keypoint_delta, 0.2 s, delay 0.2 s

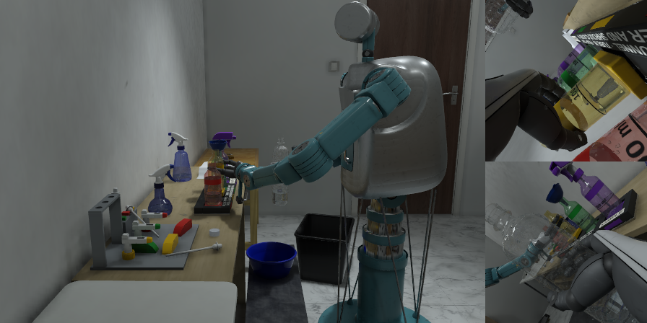R 156 402 1688, 21 -7 -97, -98 3 -21, 39, tips 14 16 123, 21 75 125, 4 66 128. L -101 340 1499, -92 -9 39, -39 -1 -92, 51, tips 15 -11 124, 21 -77 125, 4 -78 125. Base. Camera 1225, 0 21 98, 100 2 0

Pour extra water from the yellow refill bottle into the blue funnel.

R500499500486502497515501503t502524496i500491499m501481493 L501500502505503514494502487t500485498i500509499m500506499
